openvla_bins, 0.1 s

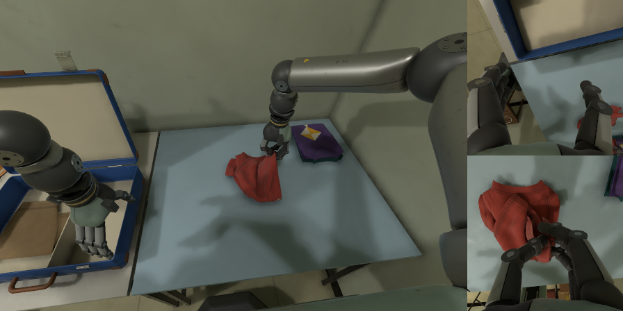R 144 -8 737, 1 66 75, 100 -4 2, 1, tips 0 -3 142, 23 -2 142, 0 16 148, -23 6 145. L -301 175 508, 0 66 75, 19 -74 64, 122, tips 0 71 145, 23 -69 147, 0 -69 147, -23 -69 147. Base. Head -7 49. Camera 1429, 0 -66 -75

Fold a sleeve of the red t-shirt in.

128 128 124 128 128 128 0 128 128 128 128 127 128 128 128 128 128 127 127 128 128 128 128 128 128 248 128 128 128 128 128 128 128 128 128 128 128 128 128 128 128 128 128
